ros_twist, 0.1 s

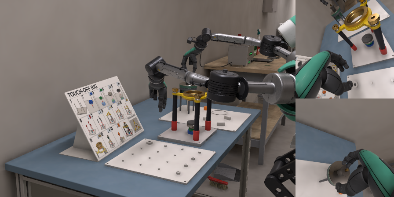R 676 -317 250, -3 3 -100, 91 -41 -4, 50, tips 15 14 124, 24 79 125, 6 79 125, -10 40 66, -21 39 60. L 591 205 172, 0 0 -100, -34 94 0, 33, tips 15 -23 124, 24 -71 125, 6 -71 125, -10 -40 66, -21 -39 59. Base. Camera -87 1592 587, 46 -86 -24, -88 -47 1

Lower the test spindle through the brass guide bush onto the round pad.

right_twist: {linear: {x: 0.042, y: -0.083, z: -0.007}, angular: {x: -0.10, y: -0.08, z: 0.19}}
right_gripper: {position: 0.050}
right_thumb: {thumb_x: 0.000, thumb_y: 0.000, thumb_z: 0.000}
right_index: {index_x: 0.000, index_y: 0.000, index_z: 0.000}
right_middle: {middle_x: 0.000, middle_y: 0.000, middle_z: 0.000}
right_ring: {ring_x: 0.000, ring_y: 0.000, ring_z: 0.000}
right_little: {little_x: 0.000, little_y: 0.000, little_z: 0.000}
left_twist: {linear: {x: 0.000, y: 0.000, z: 0.000}, angular: {x: 0.00, y: 0.00, z: 0.00}}
left_gripper: {position: 0.033}
left_thumb: {thumb_x: 0.000, thumb_y: 0.000, thumb_z: 0.000}
left_index: {index_x: 0.000, index_y: 0.000, index_z: 0.000}
left_middle: {middle_x: 0.000, middle_y: 0.000, middle_z: 0.000}
left_ring: {ring_x: 0.000, ring_y: 0.000, ring_z: 0.000}
left_little: {little_x: 0.000, little_y: 0.000, little_z: 0.000}
cmd_vel: {linear: {x: 0.000, y: 0.000}, angular: {z: 0.00}}
